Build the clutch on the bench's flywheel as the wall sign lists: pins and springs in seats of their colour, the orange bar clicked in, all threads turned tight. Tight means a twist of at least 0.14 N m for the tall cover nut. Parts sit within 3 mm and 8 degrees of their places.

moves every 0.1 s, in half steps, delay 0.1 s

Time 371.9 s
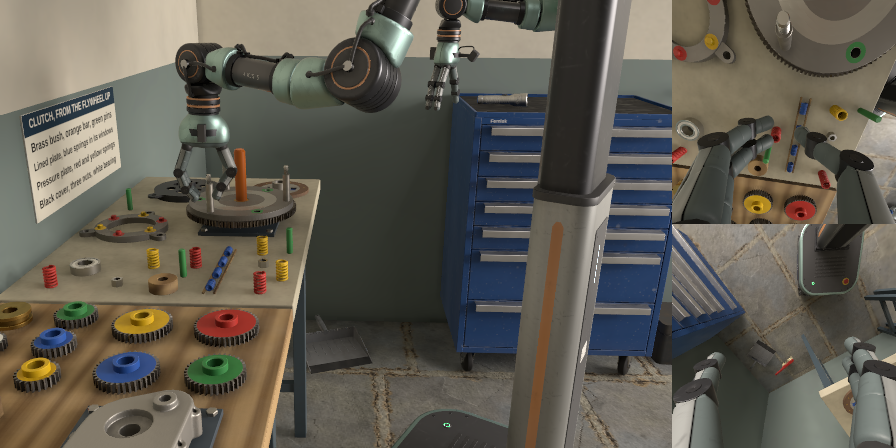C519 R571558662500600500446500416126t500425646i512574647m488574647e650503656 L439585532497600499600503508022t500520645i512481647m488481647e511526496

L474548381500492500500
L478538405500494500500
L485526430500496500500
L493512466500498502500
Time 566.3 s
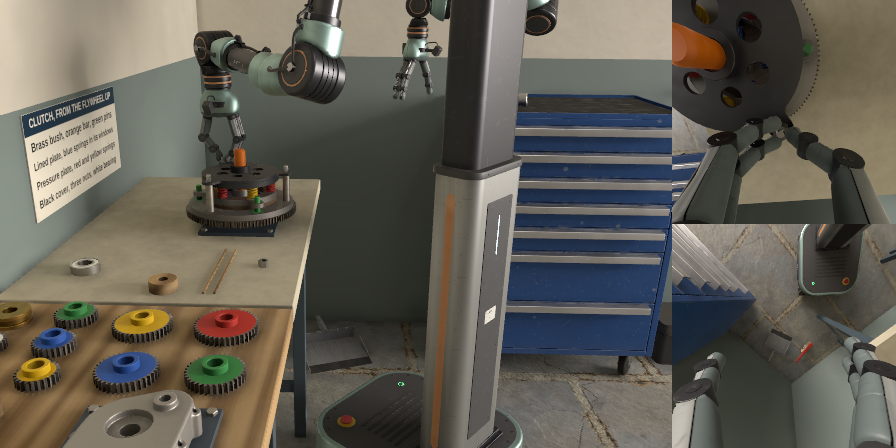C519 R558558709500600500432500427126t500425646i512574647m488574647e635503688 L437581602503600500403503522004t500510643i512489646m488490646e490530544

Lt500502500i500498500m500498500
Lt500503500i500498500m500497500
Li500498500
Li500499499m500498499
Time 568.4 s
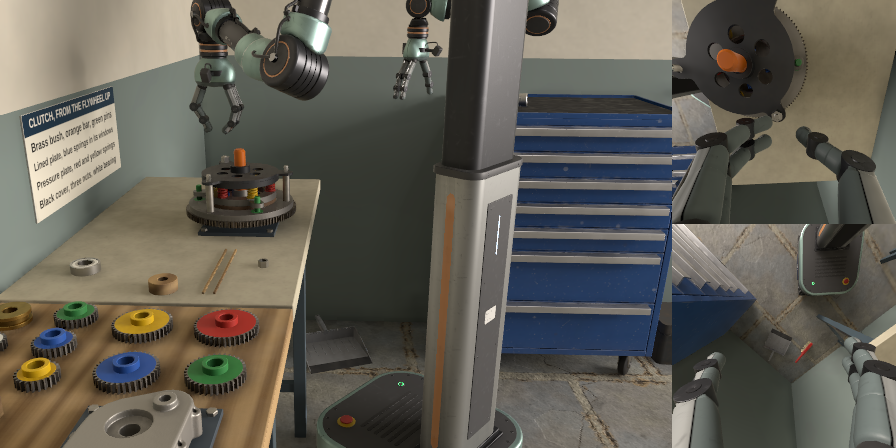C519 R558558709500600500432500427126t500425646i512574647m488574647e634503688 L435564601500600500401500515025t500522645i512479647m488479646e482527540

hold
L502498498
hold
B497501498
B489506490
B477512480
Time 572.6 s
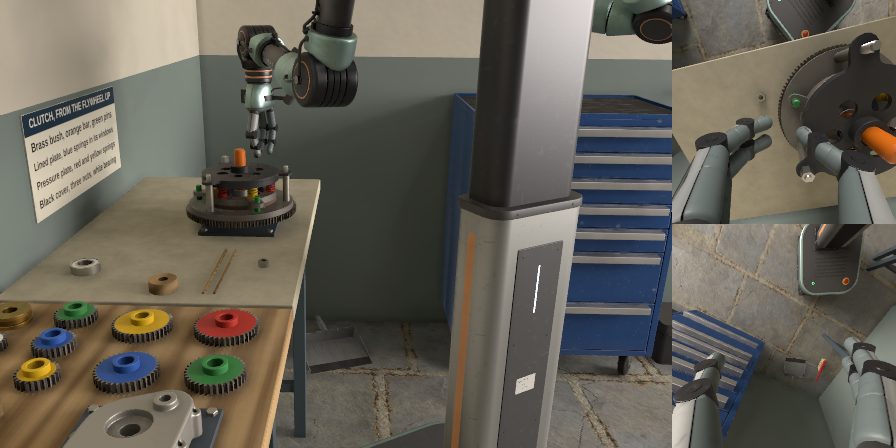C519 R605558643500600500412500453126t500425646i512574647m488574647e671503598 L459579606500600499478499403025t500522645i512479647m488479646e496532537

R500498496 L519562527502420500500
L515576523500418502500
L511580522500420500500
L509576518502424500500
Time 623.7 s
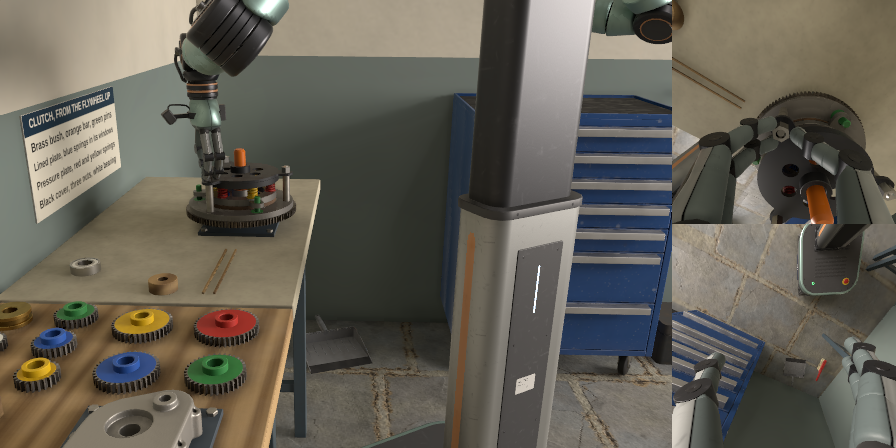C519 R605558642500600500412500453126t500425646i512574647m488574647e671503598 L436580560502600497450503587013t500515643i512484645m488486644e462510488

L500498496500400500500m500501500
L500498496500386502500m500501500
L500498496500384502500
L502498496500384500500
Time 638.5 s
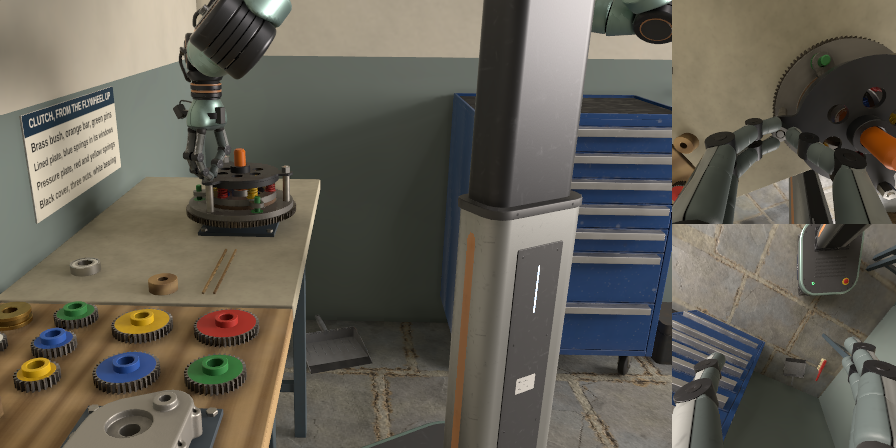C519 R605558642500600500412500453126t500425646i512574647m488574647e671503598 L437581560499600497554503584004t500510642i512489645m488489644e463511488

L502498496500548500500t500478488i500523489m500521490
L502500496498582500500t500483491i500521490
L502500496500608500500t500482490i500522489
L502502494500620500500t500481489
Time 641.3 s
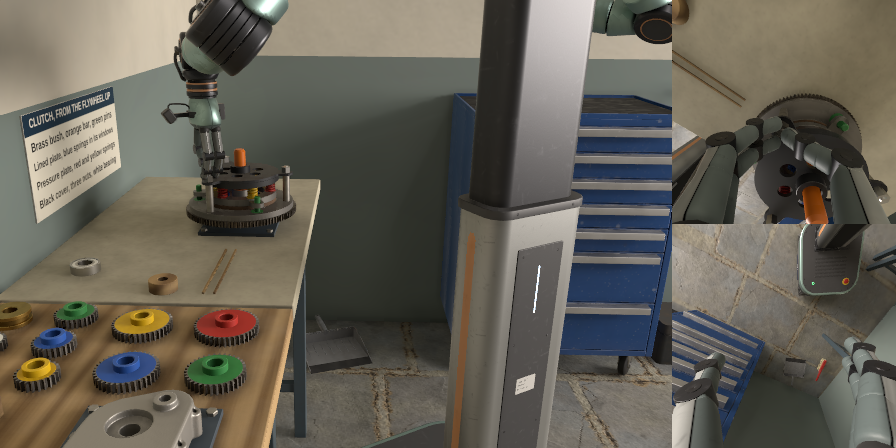C519 R605558642500600500412500453126t500425646i512574647m488574647e671503598 L436580560502600497450503586000t500506640i512489644m488489645e461510488

L500502498500424500500t500517505i500490502m500490502
L500498498500402500500t500507502i500495501m500496501
L500496496500394500500t500501500i500499500
L500498494500390500500t500497499i500501500m500501500
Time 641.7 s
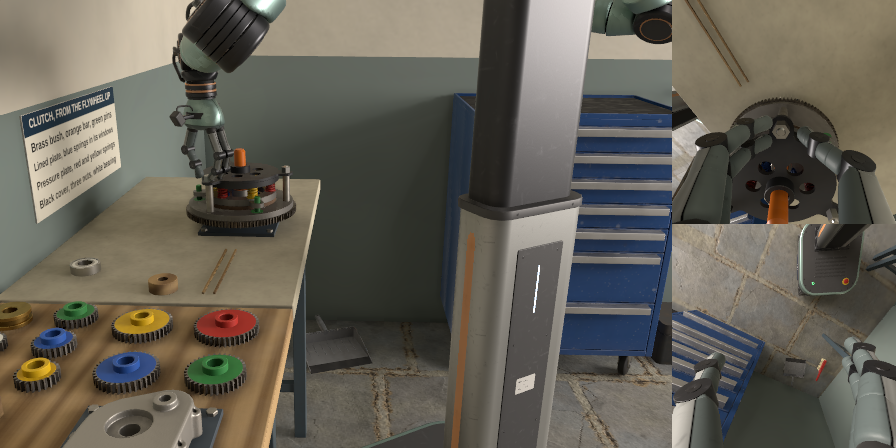C519 R605558643500600500412500453126t500425646i512574647m488574647e671503598 L436580560502600499411503546027t500524646i512479647m488479647e461509487

L500498494500388500500
L502498494500390500500
L502498496500390500500
L502498496500388500500
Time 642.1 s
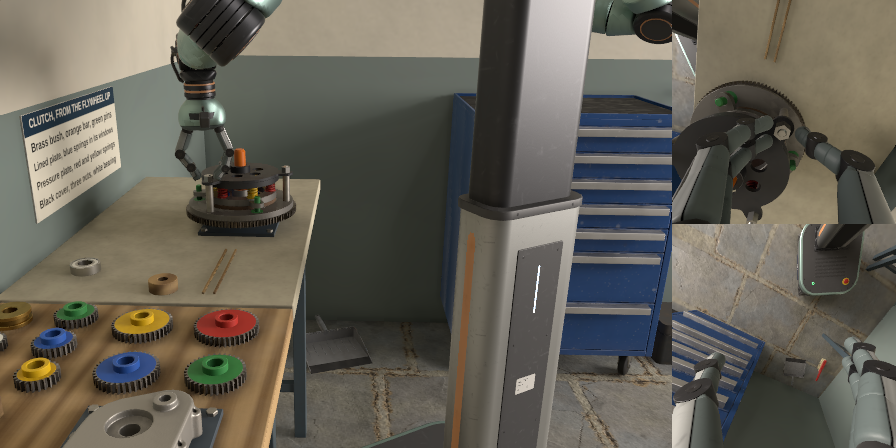C519 R605558642500600500412500453126t500425646i512574647m488574647e671503598 L436580559503600501405503469024t500521645i512480646m488480646e459506485

L502498496502390500500
L504500496500390500500
L504500496500388500500
L504498498500390500500
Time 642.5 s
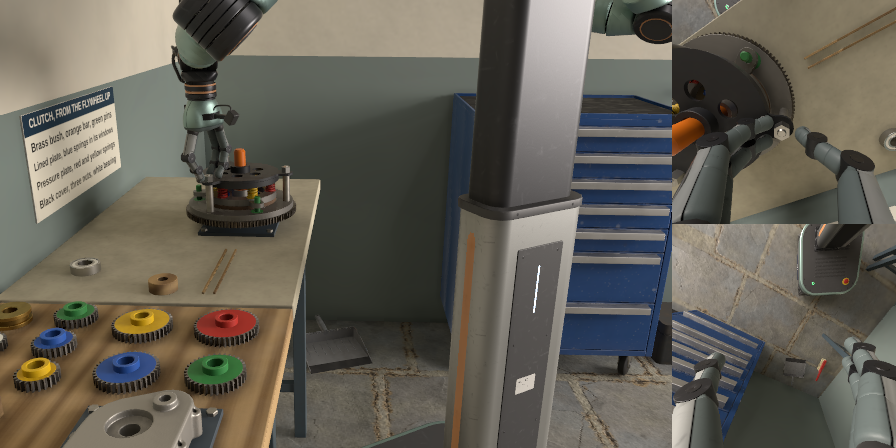C519 R605558642500600500412500453126t500425646i512574647m488574647e671503598 L436580559501600502455503411023t500521645i512480646m488480646e459504483

L504500498500388500500
L504502500500396500500t500496500i500505500m500505500
L504500500500420500500
L504500500500446500500t500496500i500505500m500505500
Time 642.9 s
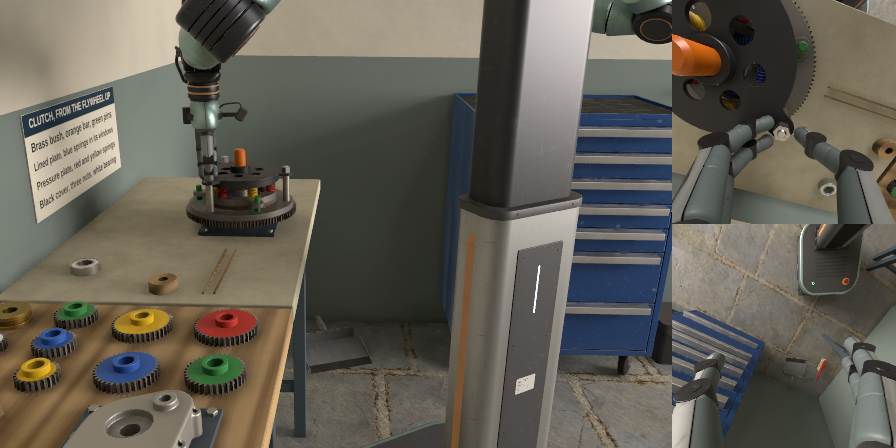C519 R605558642500600500412500453126t500425646i512574647m488574647e671503598 L437581559499600503529503404019t500519645i512482647m488482647e459505483

L502500498500474500500t500496500i500505500m500505500
L502498498500492500500i500502500m500502500
Lt500488495i500509496m500510496
L502498498t500479489i500516492m500517492
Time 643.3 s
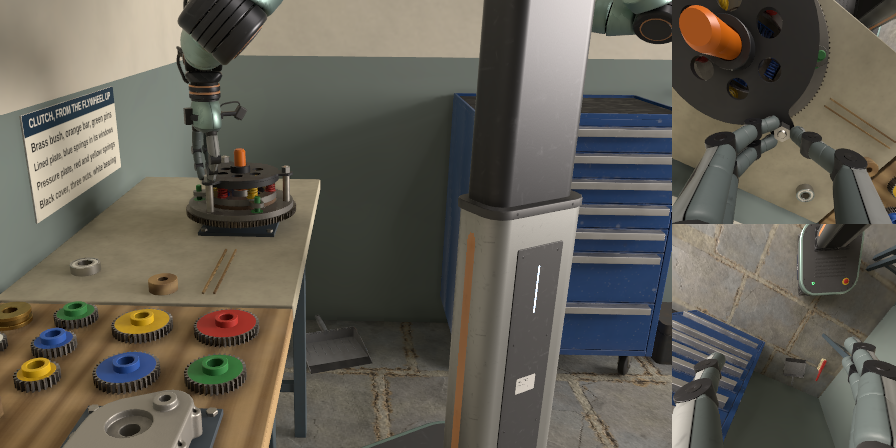C519 R605558642500600500412500453126t500425646i512574647m488574647e671503598 L437581559499600502545503411011t500514645i512487646m488486647e460506483

Lt500485492i500511495m500514494
Lt500484492i500511495m500513494
Lt500482490i500513494m500515493
Lt500481490i500514494
Lt500480489i500516493m500517493
L502494500t500479489
hold
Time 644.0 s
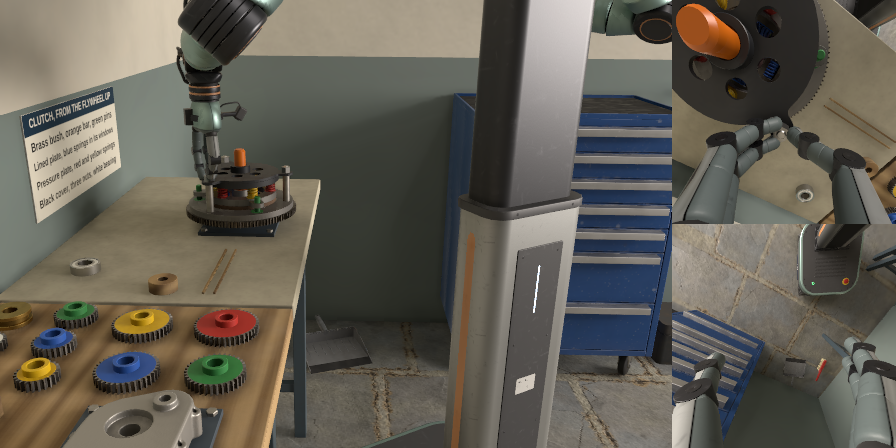C519 R605558642500600500412500453126t500425646i512574647m488574647e671503598 L437581559499600502545502411005t500512644i512490645m488489645e460506483

hold
L502496500500520500500t500476487i500518492m500519491
L500496500500546500500t500471482i500522489m500523488
L500496500502576500500t500467478i500525486m500527485
L498496500502600500500t500465475i500527484m500529483
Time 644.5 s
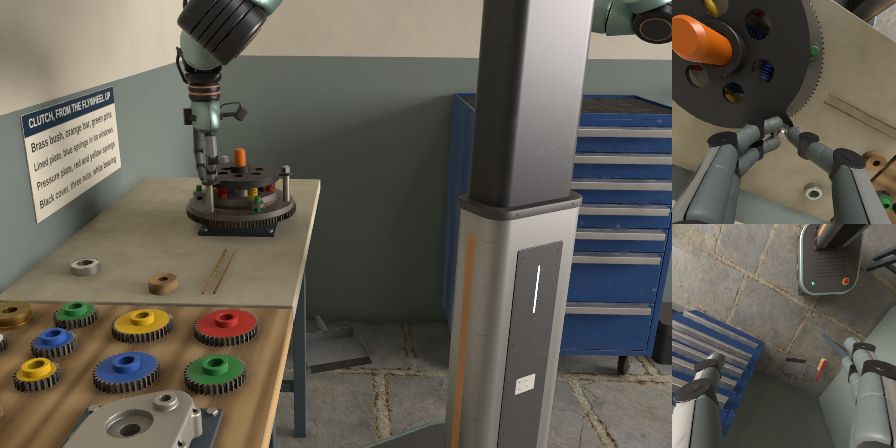C519 R605558642500600500412500453126t500425646i512574647m488574647e671503598 L437581559499600502532502405004t500511644i512491645m488489645e460506483

L498496500500614502500t500464473i500529483m500530482
L498496502500616502500
L498494502500618500500
L498494504500616500500
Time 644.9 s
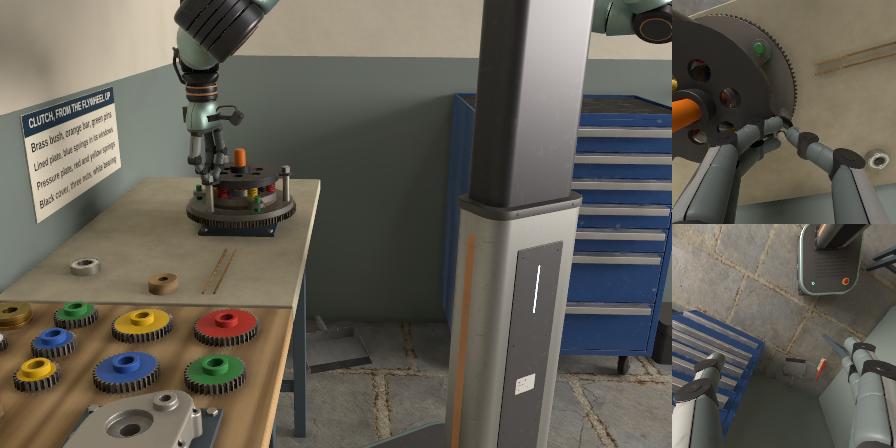C519 R605558642500600500412500453126t500425646i512574647m488574647e671503598 L436581559501600503457503410003t500511643i512491645m488490645e459505483

L500496504500614500500
L500496504500618502500
L502494504500618502500
L502494504500614502500
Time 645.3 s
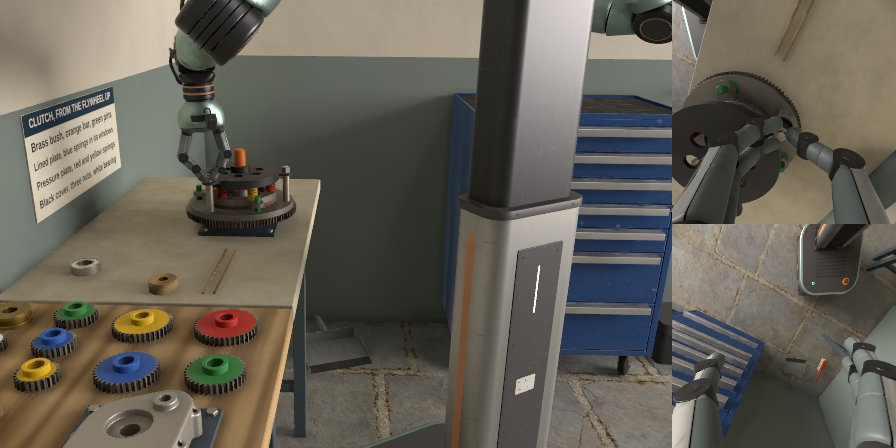C519 R605558642500600500412500453126t500425646i512574647m488574647e671503598 L436581559503600501405504470003t500511643i512490645m488490645e459506485

L502496504500590500500
L504496504500564500500
L504496502500536502500
hold
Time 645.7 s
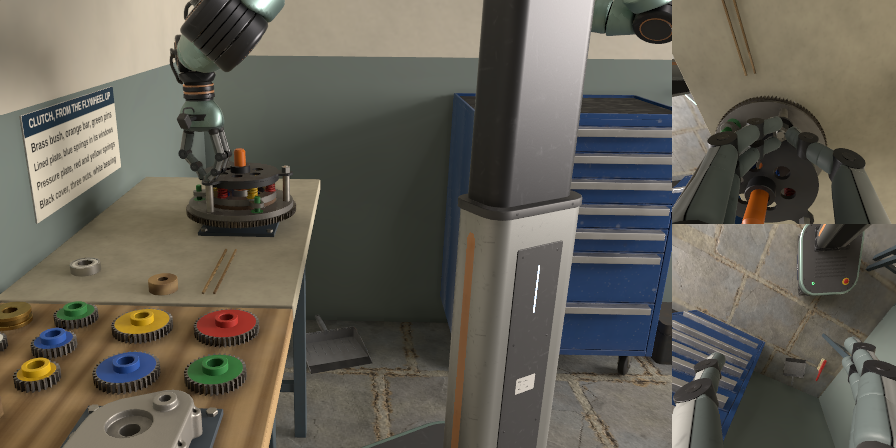C519 R605558642500600500412500453126t500425646i512574647m488574647e671503598 L436581560504600499406504535003t500510643i512490645m488490645e460509487

Lt500465475i500530482
hold
L504496500502502500500
L504496500502516500500
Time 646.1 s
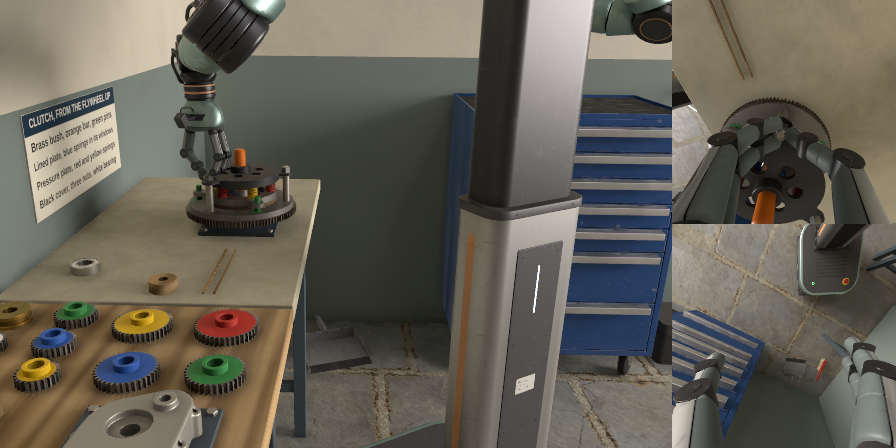C519 R605558642500600500412500453126t500425646i512574647m488574647e671503598 L436581560503600498408503540003t500510643i512490645m488490646e461509487

L504496502500532500500
L504496502500542500500
L504496502500542502500t500466475i500531481
L504496500500528502500
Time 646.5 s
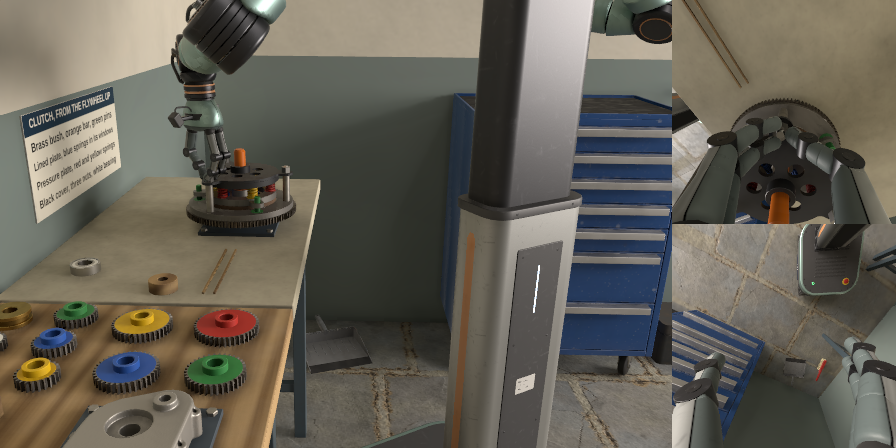C519 R605558642500600500412500453126t500425646i512574647m488574647e671503598 L436581560503600498420504560003t500510643i512489646m488490646e461509488

Lt500470479i500534478
Lt500471479i500532481
hold
Lt500472479
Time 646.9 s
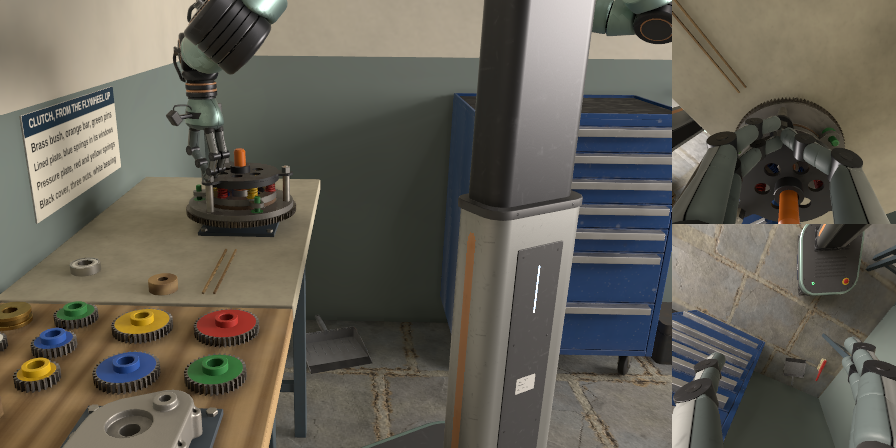C519 R605558642500600500412500453126t500425646i512574647m488574647e671503598 L436580560502600498425503566000t500505640i512488646m488492645e461509487

Lt500481488i500523488m500519489
Lt500501500i500505497m500501498
Lt500516505i500491500m500487501
Lt500519505i500489500m500484502
Lt500521506i500488501m500483503
Lt500511502i500494500m500492501
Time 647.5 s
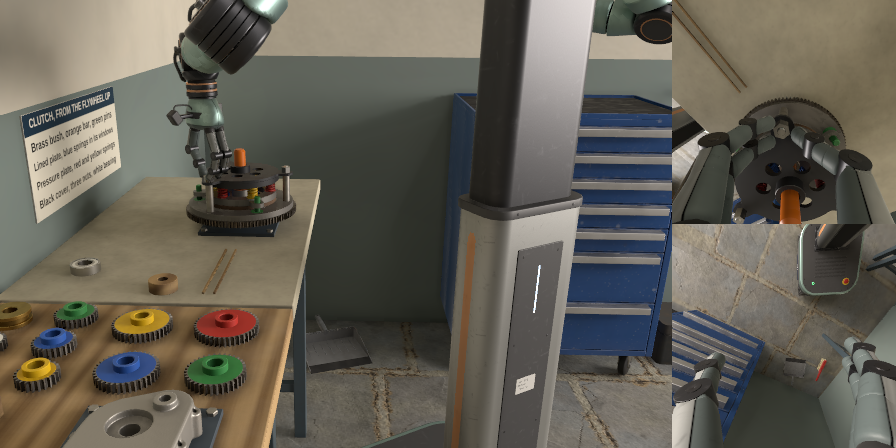C519 R606558642500600500412500453126t500425646i512574647m488574647e671503598 L436580560502600498425503566022t500520645i512480646m488481646e461509487

Lt500502500i500499500m500499500
L502496498t500498500
L502490498
L502486498t500498500
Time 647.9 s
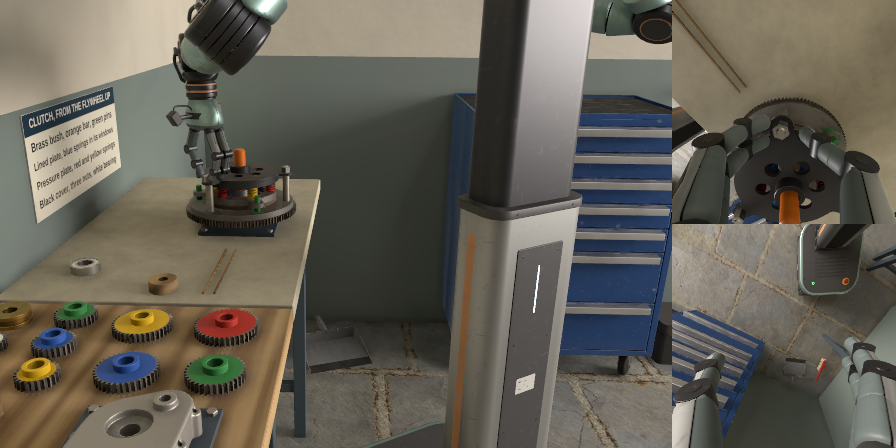C519 R605558642500600500412500453126t500425646i512574647m488574647e671503598 L436580560502600498425503566031t500525646i512477646m488477646e461510488

L502488498
hold
L500498498
hold
hold
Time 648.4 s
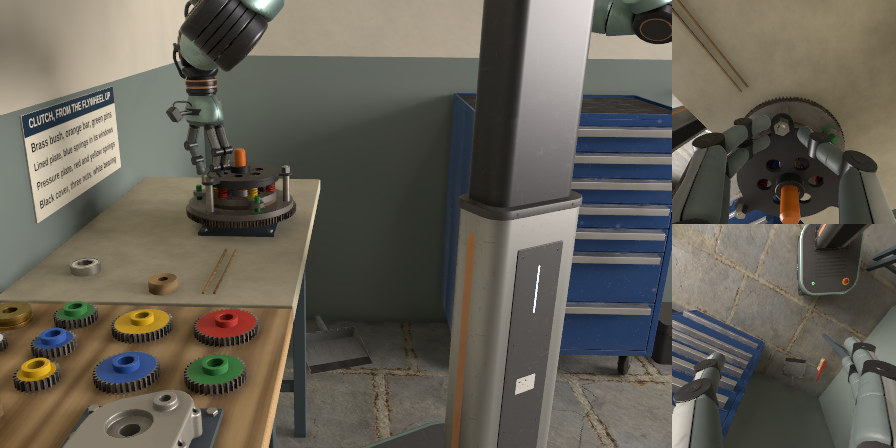C519 R605558642500600500412500453126t500425646i512574647m488574647e671503598 L436579560502600498425503566029t500524646i512477646m488477646e460508487

hold
hold
L500500498
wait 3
L500498498502482500500t500496499i500502500m500502500
L500498496502462500500t500483494i500511497m500512497
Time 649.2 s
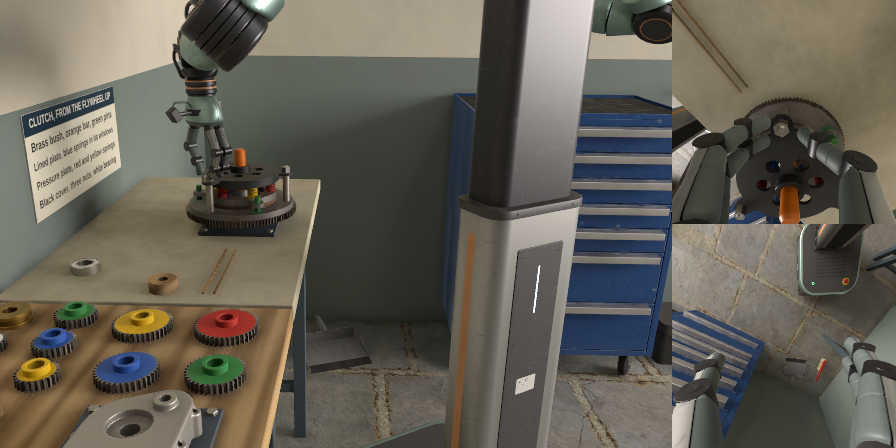C519 R605558642500600500412500453126t500425646i512574647m488574647e671503598 L436579560502600498425503566029t500524646i512477646m488477646e460508487

L498498494502436500500t500495499i500503500m500503500
L500498494500416500500t500485494i500512496m500512496
L500498494500406500500t500507503i500497502m500497502
L502500496500404500500m500496502
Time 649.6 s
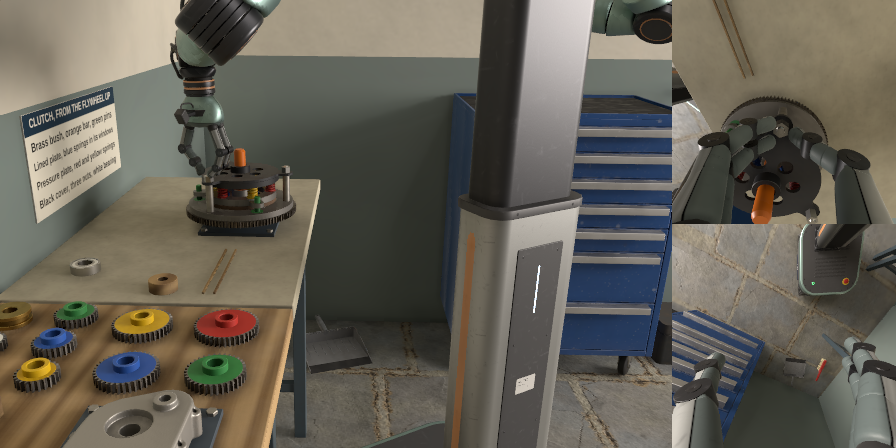C519 R605558642500600500412500453126t500425646i512574647m488574647e671503598 L435579560503600500404503530011t500512642i512485645m488485645e458506486

L502506496500402500500m500494502
L502510496500406500500t500498501i500503500m500503500
L502508496502426500500i500505500m500505500
L502506496502446500500t500495500i500505500
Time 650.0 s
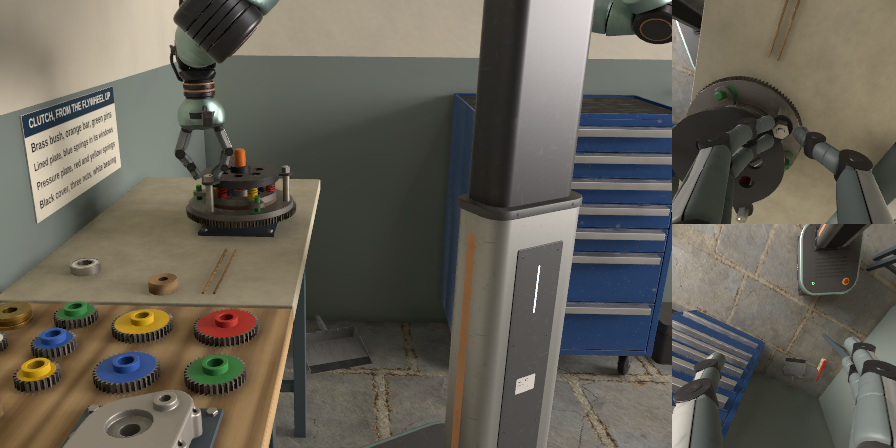C519 R605558642500600500412500453126t500425646i512574647m488574647e671503598 L436580559502600501407503463019t500518645i512482647m488482647e459505484

L502502498500472500500t500495500i500505500m500505500
Lt500499500i500501500m500501500
Lt500489495i500509496m500509496
L500500498500502500500t500474485i500520490m500521490
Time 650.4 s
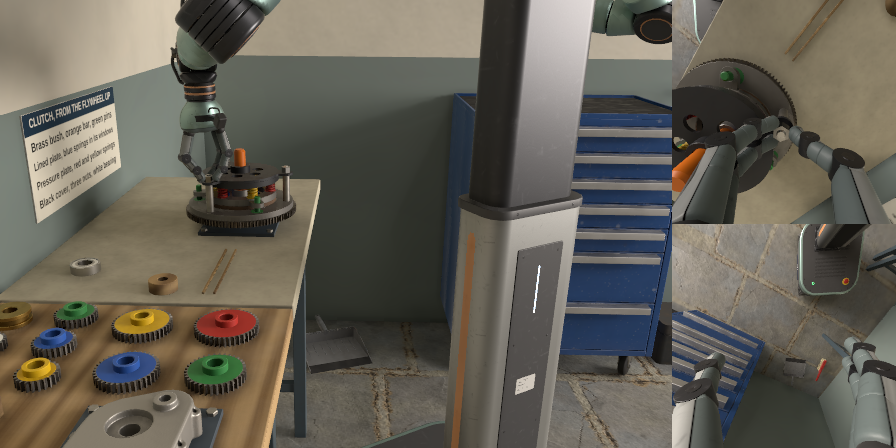C519 R605558642500600500412500453126t500425646i512574647m488574647e671503598 L436581559502600502419503441010t500513646i512486647m488486647e459505484

L500500498500516500500t500473484i500522489m500522489
L500498500500532500500t500474484m500521489
L500496500500542500500t500474483i500521489m500522489
L500496500500540500500t500470480i500525487m500525487
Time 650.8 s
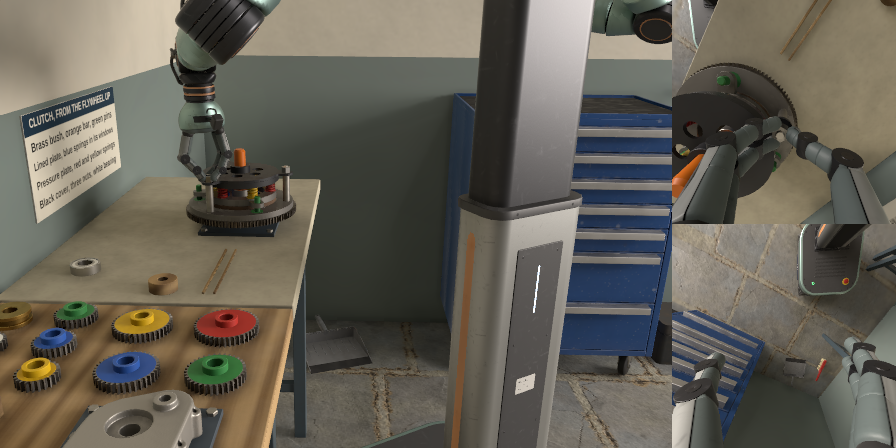C519 R605558642500600500412500453126t500425646i512574647m488574647e671503598 L436581559502600502413503451004t500510644i512489645m488489645e459506484

L502496500500526500500t500467476i500529484m500528484
L502496498t500464473i500533481m500530482
hold
hold
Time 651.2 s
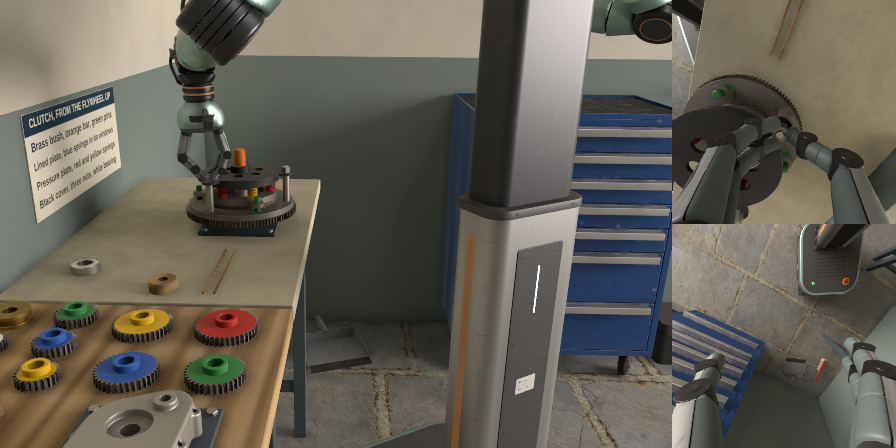C519 R605558643500600500412500453126t500425646i512574647m488574647e671503598 L435581559503600501406503467004t500510643i512488646m488490645e459506485

hold
hold
L504494498
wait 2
Lt500480489i500518492m500516492
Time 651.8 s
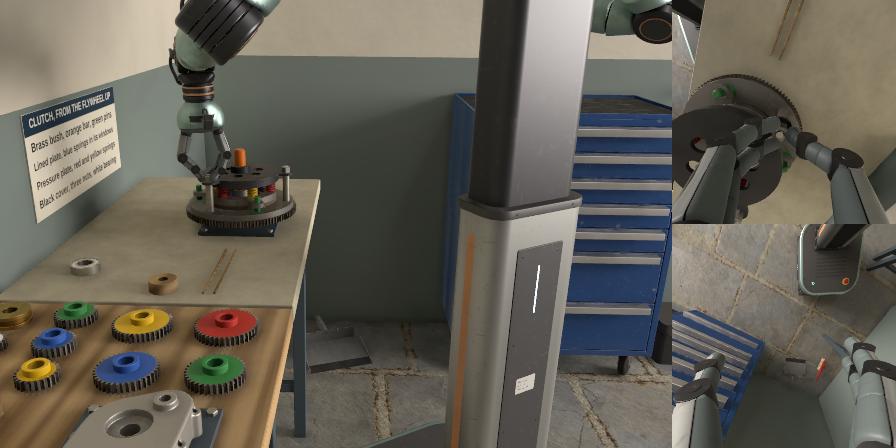C519 R605558643500600500412500453126t500425646i512574647m488574647e671503598 L435581559503600502406503467003t500510643i512488646m488490645e459506485

Lt500501500i500501500m500501500
Lt500501500i500499500m500498500
L504496496t500502500i500498500m500497500
Lt500502499i500497499m500496499
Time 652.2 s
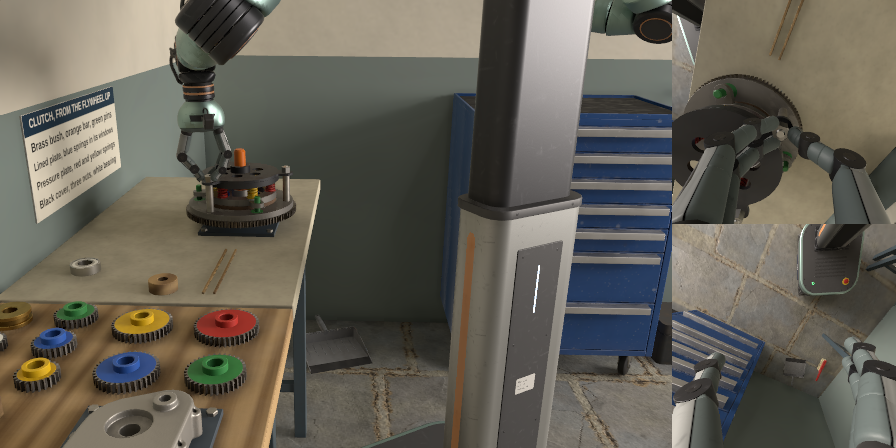C519 R605558643500600500412500453126t500425646i512574647m488574647e671503598 L435581559503600501406503467008t500513644i512486646m488488646e459506485

Lm500497500
hold
hold
L500488498
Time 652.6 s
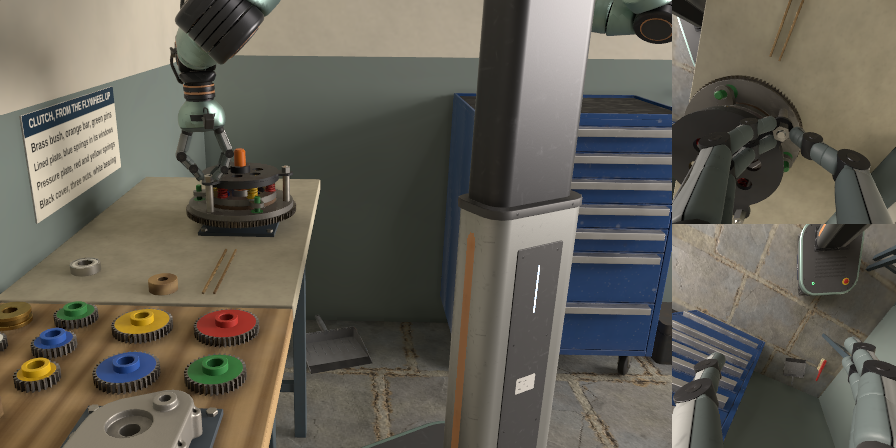C519 R605558642500600500412500453126t500425646i512574647m488574647e671503598 L436581559503600501405503468013t500515643i512484645m488484646e459506484

L500470498
L494462494500496500500t500510501i500491501m500490500
L483470487500492500500t500520502i500482501m500481500
L463490471502482500500t500523502i500479501m500478501
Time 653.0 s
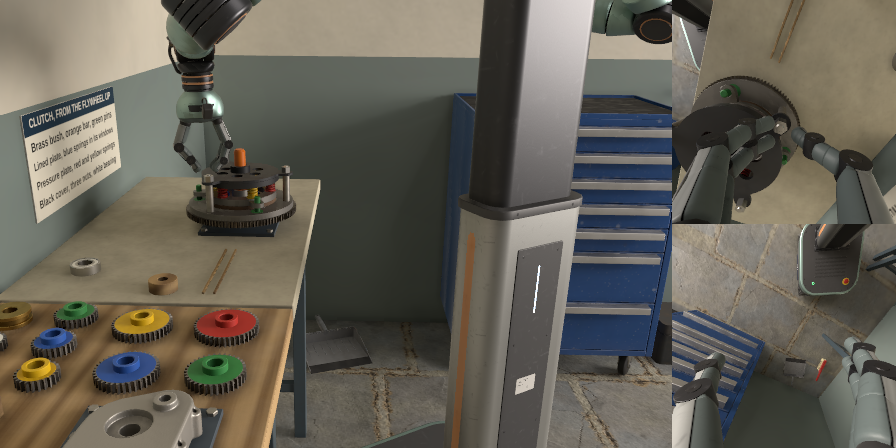C519 R605558642500600500412500453126t500425646i512574647m488574647e671503598 L435575558503600501406503466023t500520644i512479646m488480646e455501483

L440512450500468500500
L426532435500456500500t500509500
L421544425500452500500
L421552419500450502500
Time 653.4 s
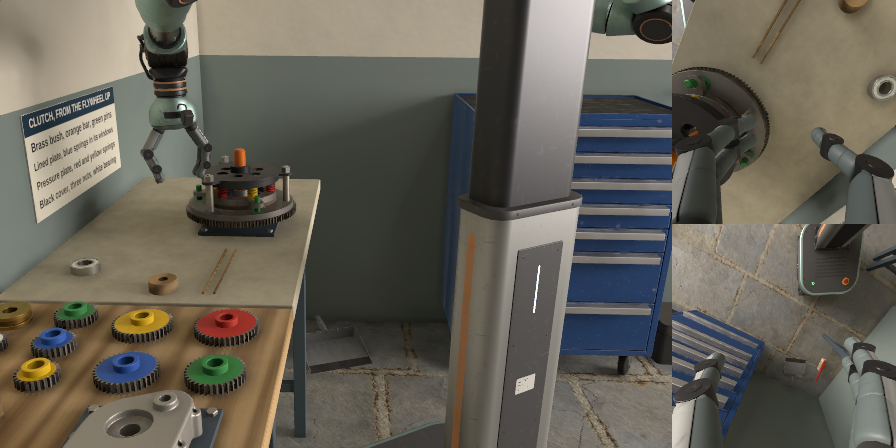C519 R605558642500600500412500453126t500425646i512574647m488574647e671503598 L422579548502600502417503444061t500539645i512462647m488461647e447487480

L421554417500448502500
L423554419500448502500
L421554419500448502500
L421556419498448502500
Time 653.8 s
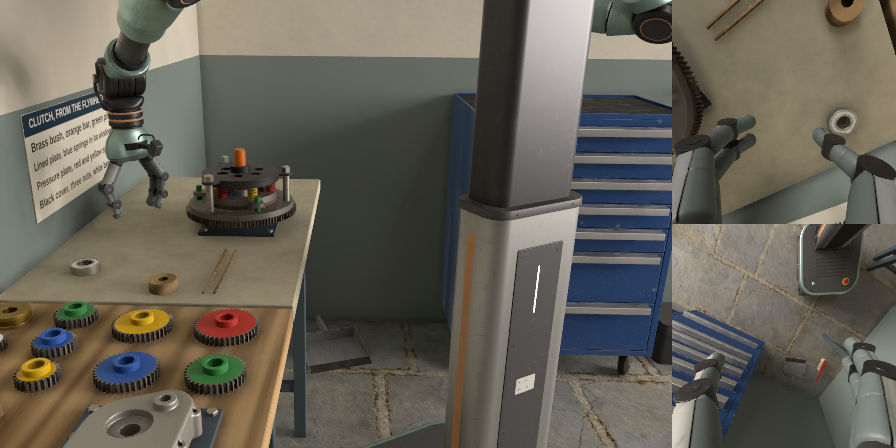C519 R605558642500600500412500453126t500425646i512574647m488574647e671503598 L405591531501600502443503418062t500541645i512461647m488461647e447487480

L423556423498450502500
L438546436498458502500
L454534452500470502500
L471520469500482502500
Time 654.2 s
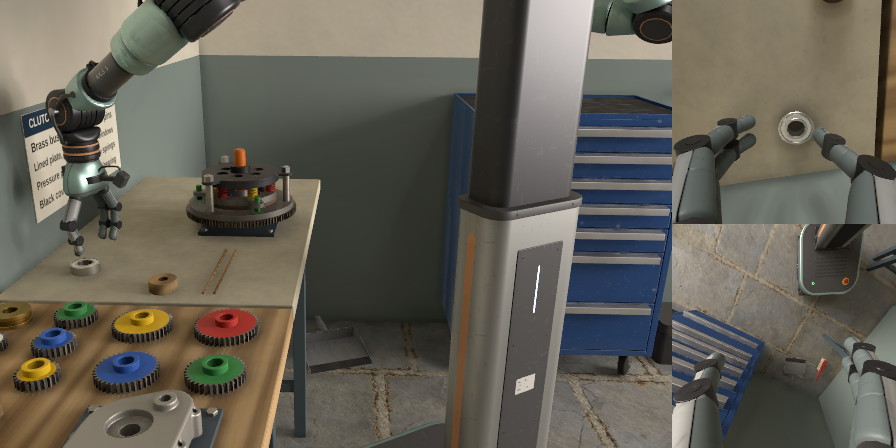C519 R605558642500600500412500453126t500425646i512574647m488574647e671503598 L390602516500600502473502404062t500541645i512461647m488461647e451498486

hold
L500500498498498500500
hold
hold
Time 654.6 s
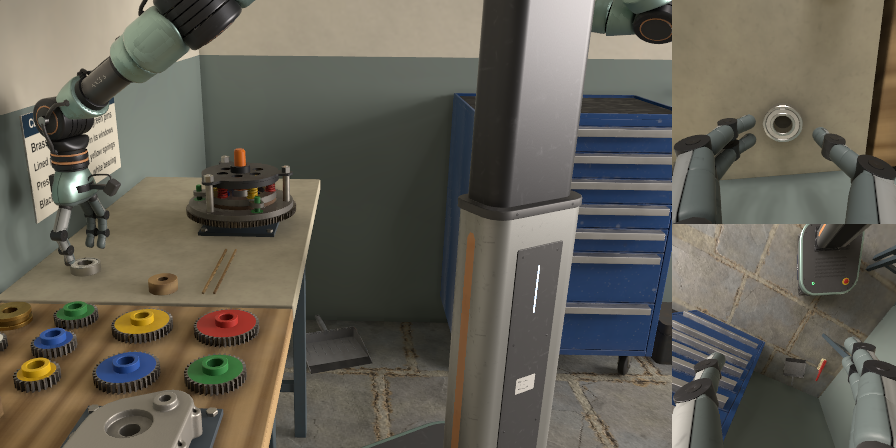C519 R605558642500600500412500453126t500425646i512574647m488574647e671503598 L388604514500600502479502402062t500541645i512461647m488461647e450501491

hold
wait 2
L500498500
hold
hold
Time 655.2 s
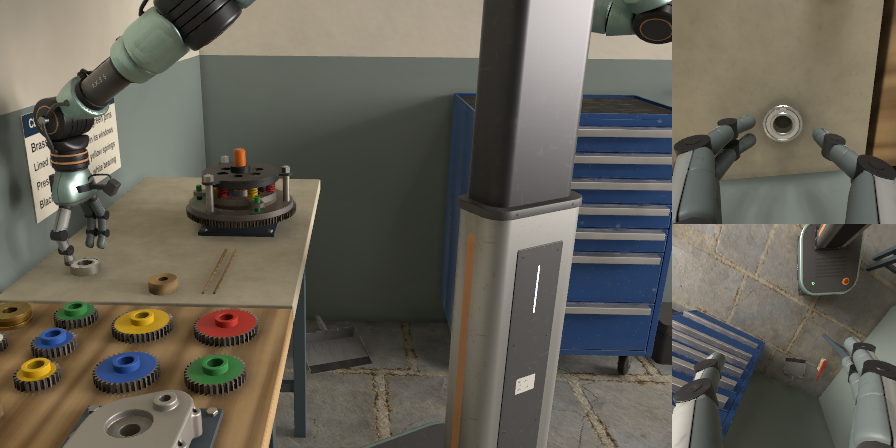C519 R605558642500600500412500453126t500425646i512574647m488574647e671503598 L388604514500600502479502402062t500541645i512461647m488461647e450501491

hold
L502502500500492500500
L502508500500484500500
L504512500500478500500
L504514500500474500500
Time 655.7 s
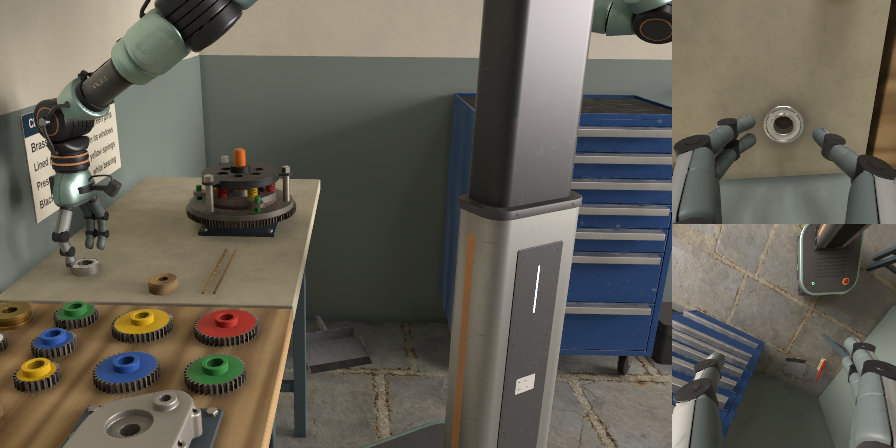C519 R605558642500600500412500453126t500425646i512574647m488574647e671503598 L388605514500600502484502401062t500541645i512461647m488461647e451502492

L502518500502482502500
L502522500
L502518498500500500500
L502510500t500496500i500504500m500504500
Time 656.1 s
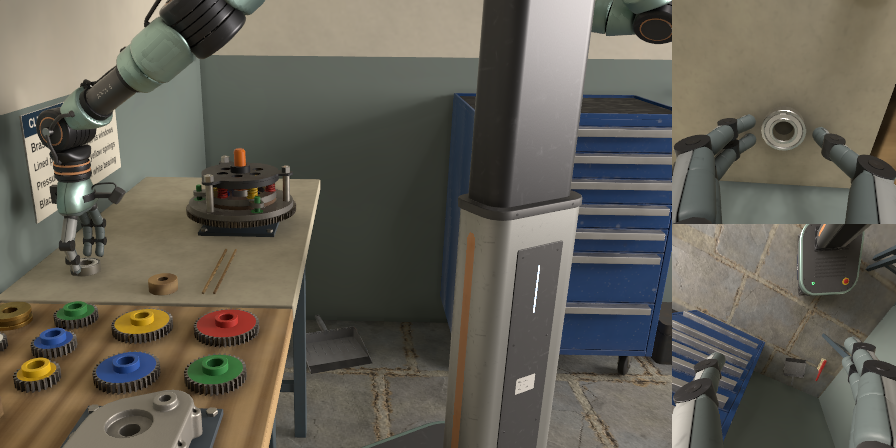C519 R605558642500600500412500453126t500425646i512574647m488574647e671503598 L388609514499600502497502400062t500541645i512461647m488461647e451505495

Lt500495500i500505500m500505500
Lt500495500i500505500m500505500
Lt500495500i500505500m500505500
Lt500495500i500505500m500505500
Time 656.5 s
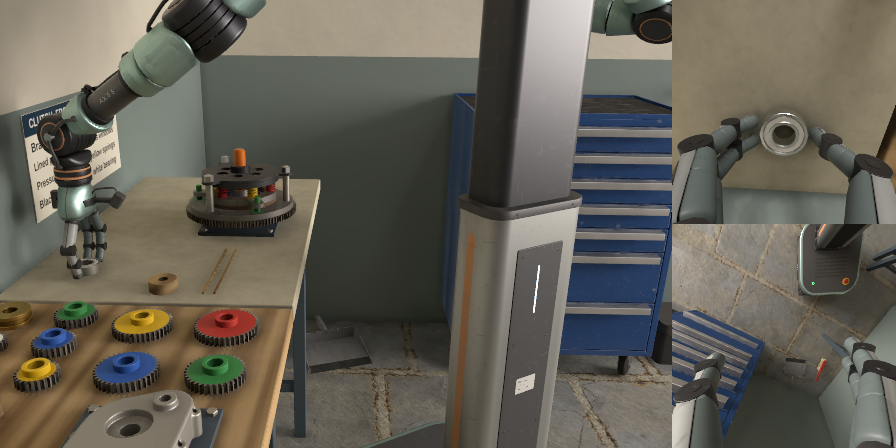C519 R605558642500600500412500453126t500425646i512574647m488574647e671503598 L388610514500600502496502400054t500536645i512465647m488465647e451506497

Lt500495499m500504499
Lt500482496i500514497m500514497
Lt500474491i500520494m500520494
Lt500478493i500516495m500518495
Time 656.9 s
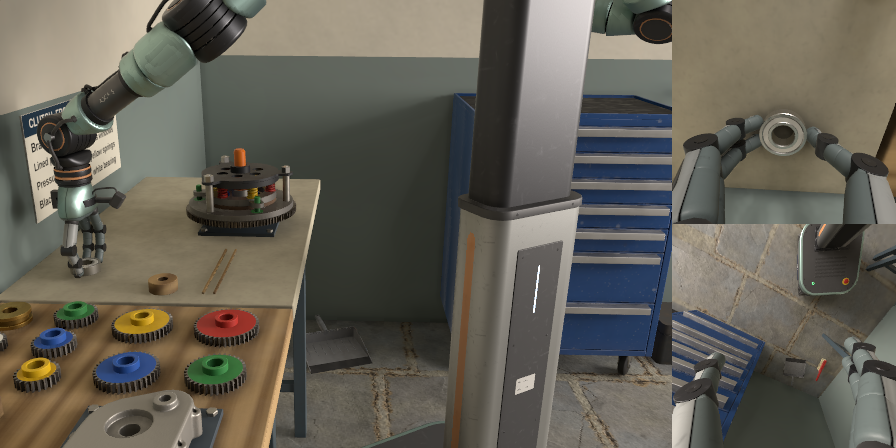C519 R605558642500600500412500453126t500425646i512574647m488574647e671503598 L388610514500600502496502400044t500531645i512470646m488469647e451506497

L502490498t500482495i500514497m500516497
L504480502t500486497i500511498m500512498
L513466516500506500500t500489498i500508499m500510499
L527456535500514500500t500492499i500507499m500508499
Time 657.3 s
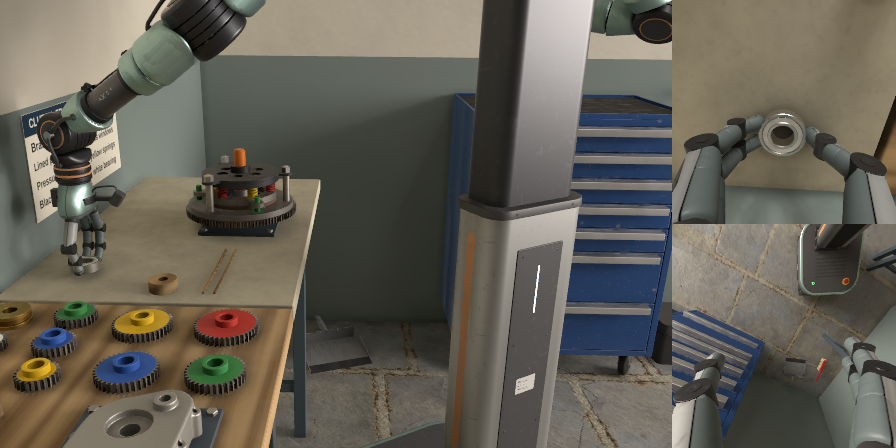C519 R605558642500600500412500453126t500425646i512574647m488574647e671503598 L388609514500600502496502400043t500530645i512471646m488469647e451505495

L550450562500524500500t500493499i500505499m500507499
L569446586500530500500t500495499i500504499m500505499
L578440597500534500500t500496499i500502500m500504499
L576436601502536500500
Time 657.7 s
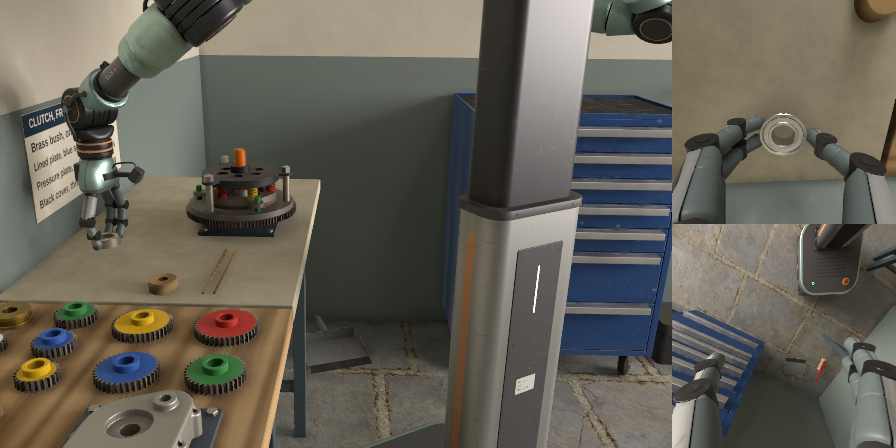C519 R605558642500600500412500453126t500425646i512574647m488574647e671503598 L397600526500600501481501402044t500532646i512471647m488470647e452499486

L576436599502536500500t500497499m500503499
L574438597502534498500t500496499
L574438597502536498500t500495499i500503499m500504499
L574440597500536498500t500492499i500505499m500507499
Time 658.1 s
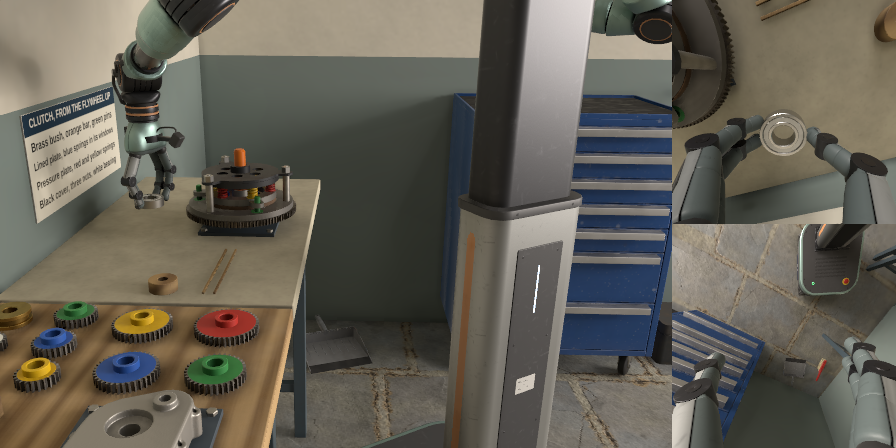C519 R605558642500600500412500453126t500425646i512574647m488574647e671503598 L413587547500600502457502410045t500532645i512470647m488469647e451497484

L576440597500534500500t500491499i500506499
L576438597500534500500
L573438593500534500500t500493499i500504499m500506499
L569442590500532500500t500495499i500503499m500505499
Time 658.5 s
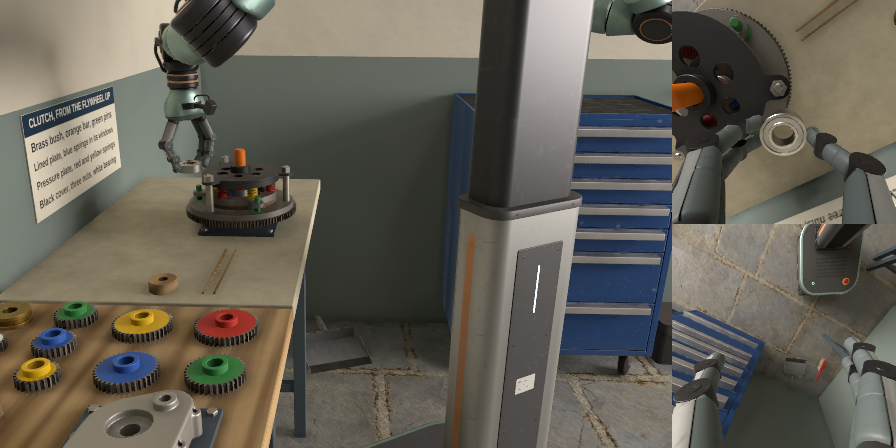C519 R605558642500600500412500453126t500425646i512574647m488574647e671503598 L428575567501600502435502424044t500531646i512471647m488469647e457509493

L557452572500526500500t500496499i500502499m500504499
L540466551500520498500t500497499m500503499
L521482523i500502500
hold
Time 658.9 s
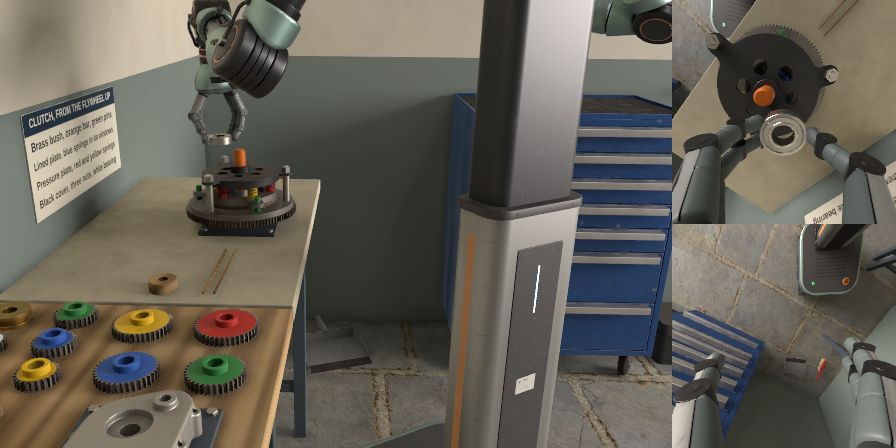C519 R605558643500600500412500453126t500425646i512574647m488574647e671503598 L440565583501600501422502438045t500532646i512470646m488469647e466522509

L500498496502500500500t500493498i500504499m500506499
L500498496t500491498i500506499m500508499
hold
L506498498t500493499
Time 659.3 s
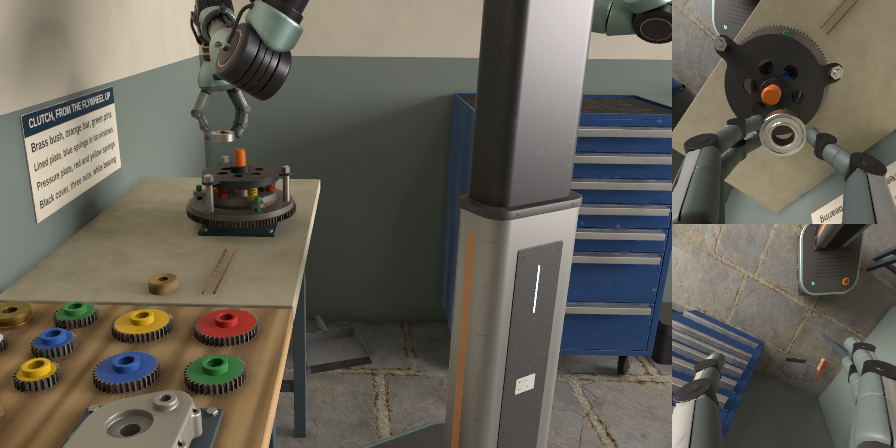C519 R605558642500600500412500453126t500425646i512574647m488574647e671503598 L440564584502600502421502439044t500531645i512470647m488469647e467522510

L524502489500500498500i500505499m500506499
L543504478t500494499i500504499m500505499
L545508474498500498500t500495499i500502500m500504499
L535512481498500498500t500496499
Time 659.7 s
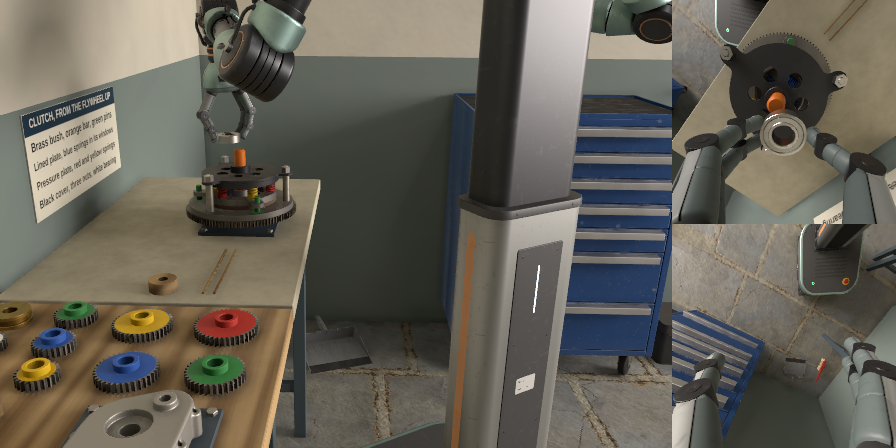C519 R605558643500600500412500453126t500425646i512574647m488574647e671503598 L445565582503600502421503439044t500532646i512471647m488469647e469523508

L520520489m500503499
L506524496500500498500m500504499
L500528498t500495499i500503499m500505499
L500530498t500494499i500504499m500506499
